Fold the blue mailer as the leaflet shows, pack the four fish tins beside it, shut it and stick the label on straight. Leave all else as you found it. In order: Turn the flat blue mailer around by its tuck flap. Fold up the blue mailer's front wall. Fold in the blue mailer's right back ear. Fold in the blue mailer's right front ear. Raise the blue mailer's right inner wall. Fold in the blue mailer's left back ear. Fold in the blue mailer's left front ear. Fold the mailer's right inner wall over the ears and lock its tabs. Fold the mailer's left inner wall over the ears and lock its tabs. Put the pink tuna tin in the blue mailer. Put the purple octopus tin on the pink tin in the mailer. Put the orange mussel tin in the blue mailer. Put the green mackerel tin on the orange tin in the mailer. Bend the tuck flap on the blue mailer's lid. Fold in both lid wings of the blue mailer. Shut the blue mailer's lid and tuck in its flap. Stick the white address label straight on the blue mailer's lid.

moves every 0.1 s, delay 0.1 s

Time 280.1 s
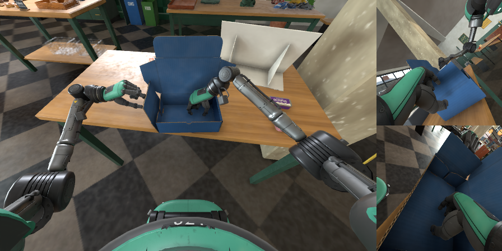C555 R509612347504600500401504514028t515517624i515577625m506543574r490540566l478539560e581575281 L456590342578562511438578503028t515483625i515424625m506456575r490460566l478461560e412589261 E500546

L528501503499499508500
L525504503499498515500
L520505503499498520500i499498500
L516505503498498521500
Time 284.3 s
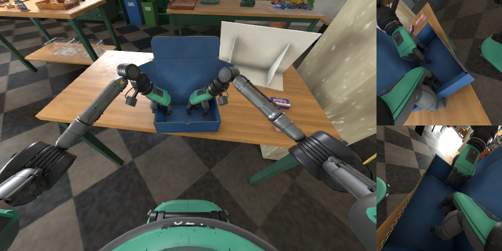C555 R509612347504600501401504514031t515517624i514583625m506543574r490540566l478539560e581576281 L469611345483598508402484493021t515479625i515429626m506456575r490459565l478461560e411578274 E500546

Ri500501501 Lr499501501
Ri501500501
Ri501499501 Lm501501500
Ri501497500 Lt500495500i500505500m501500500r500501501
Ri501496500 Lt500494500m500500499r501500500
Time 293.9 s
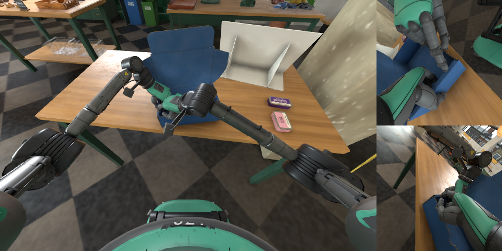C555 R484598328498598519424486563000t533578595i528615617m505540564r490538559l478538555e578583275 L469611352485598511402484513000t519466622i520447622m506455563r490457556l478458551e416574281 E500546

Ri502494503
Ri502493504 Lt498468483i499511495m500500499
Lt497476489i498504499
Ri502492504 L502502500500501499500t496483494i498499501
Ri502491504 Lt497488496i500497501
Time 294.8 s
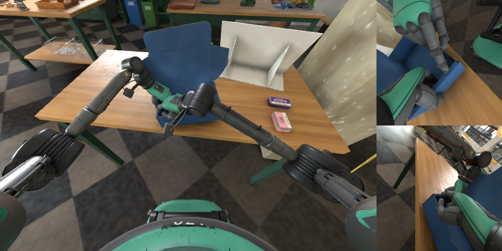C555 R484598329498598519424486563000t533578595i530616618m505540564r490538559l478538555e578583275 L469612352485598511402484513002t517465622i517442623m506454562r490457556l478458551e417574281 E500546

Ri499486505 Lt499496500i500503500
Ri499487505
Ri499487505
Ri499486505 Lt499494499
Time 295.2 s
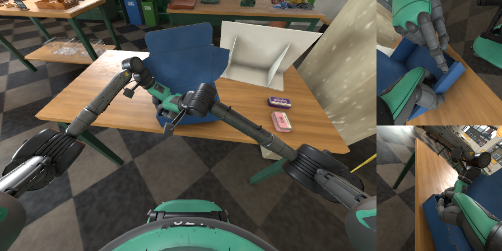C555 R484598329498598519424486563000t533578595i530615619m505540564r490538559l478538555e578583275 L469612352486598511402484513003t516467623i516443624m506454562r490457556l478458551e417574281 E500546

Ri499485505 Lm500501501
Ri499484505 Lr500500501
R503511500i499483505 Ll500500501
R504512500i499483505 Li500501500
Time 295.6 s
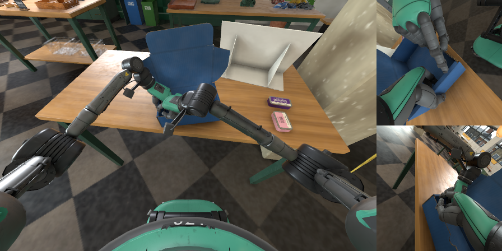C555 R484598329498598519424486563000t533578595i529614620m505540564r490538559l478538555e578583275 L469612352486598511402484513002t516467624i516444624m506455563r490457556l478458551e417574281 E500546

R505514500i499482506 Lm500500501
R505515500 Lt499495499
hold
Ri499479507
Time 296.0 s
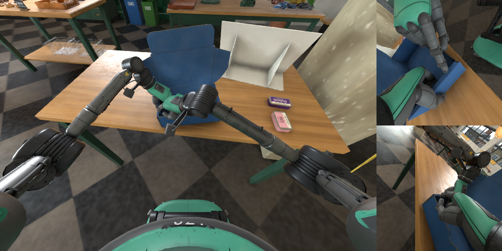C555 R484598329497598520424484563000t533578595i529616619m505540564r490538559l478538555e579583275 L469611352486598511402484513003t516467624i516443624m506455563r490457557l478458552e417574281 E500546

Lt499493498i500503499
Ri499477507
hold
Ri498476507 Lm500501501
Ri498475507
Ri498474507 Lt500497499i500501500
Ri498473507 Lt500499500i500499500m500499500
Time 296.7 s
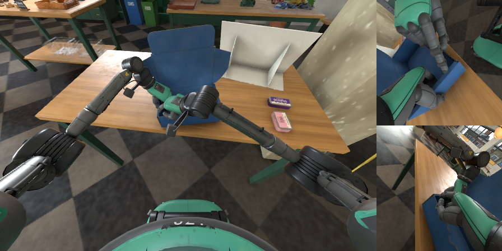C555 R485598329496598520424484563000t533578595i530615619m505540564r490538559l478538555e580583274 L469611352486598511402484513002t516467624i516444624m506455564r490457557l478458552e417574281 E500546

Ri498472507 Lt500501500
Ri498471507 Lt500502500i500498500
Ri498471506 Lt500502500i500497500m500501500
Ri498471506 Lt500503500
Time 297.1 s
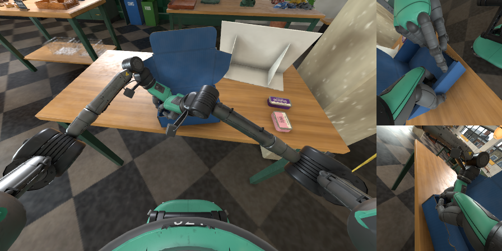C555 R484598329496598521424483563000t533578595i529613620m505540564r490538559l478538555e579583274 L469611352486598511402484513006t517469624i516443624m506453563r490457557l478458552e417574281 E500546

Ri498470506 Lt499506500i499492501m500500502r500500502l501502502
Ri498471505 Li499491501m500503506r500503504l500501503
Ri498471505 Lt499504500m500502507r500503504l501502505
Ri499471505 Li499496501m500504509r500501503
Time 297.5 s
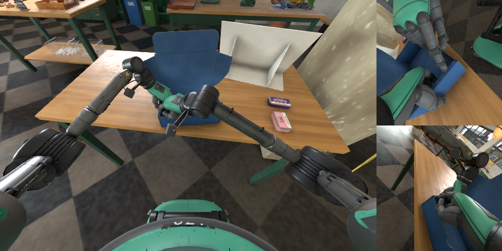C555 R484598329495598521425483563000t533578595i528611621m505540564r490538559l478538555e579583274 L470611352486598511402484514015t516474624i516434625m506455567r490459560l478460554e417574281 E500546

Lm500502509r500501503l500500503
Lm500501509r500500503l500500502
Lm500500507l500500502
Lm500500505r500500502
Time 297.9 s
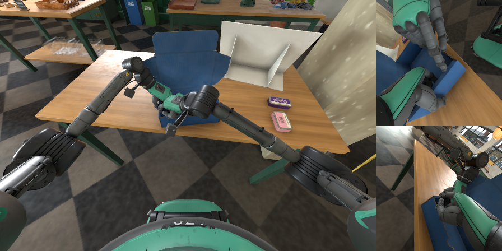C555 R484598329495598521425483563000t533578595i528610621m505540564r490538559l478538555e579583274 L470611352486598511402484514017t515475624i515431626m506456576r490460564l478460558e417574281 E500546

Lr500500502
Ri500471505 Ll501500501
R503512499
R503504499
R502496498
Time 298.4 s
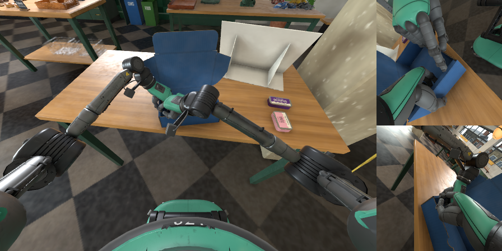C555 R485597329496598521425484564000t533578595i528610621m505540564r490538559l478538555e579583275 L470611352486598511402484514017t515476624i515431626m506455579r490460566l479461560e417574281 E500546

R503490498i499473505
R503481499i500505500 Lm500501500
R504478498i501511499 Li500499500m500501499
R504482498i501514498 Lm500501498
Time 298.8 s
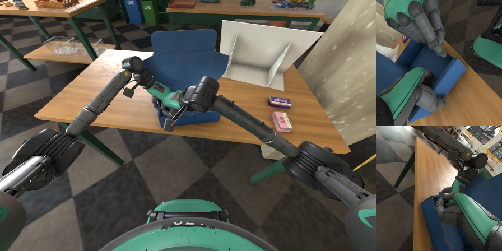C555 R486592328501598517424489564000t533578595i528590626m505540564r490538559l478538555e578580277 L469612352486598511402484513017t515476624i515431626m506457580r490460566l479461560e417574280 E500546

Ri500512498 Lm500501497
Ri499511497
Ri500509497 Lm500500498
Lm500500498
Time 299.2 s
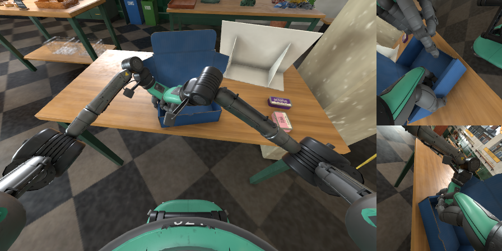C555 R487589327501599517424490564000t533578595i528605623m505540564r490538559l478538555e578579278 L469612352486598511402485513016t515476624i515431626m506458577r490460566l479461560e417574280 E500546

hold
Lm500500499
L500500499m500499499
L501499498
hold
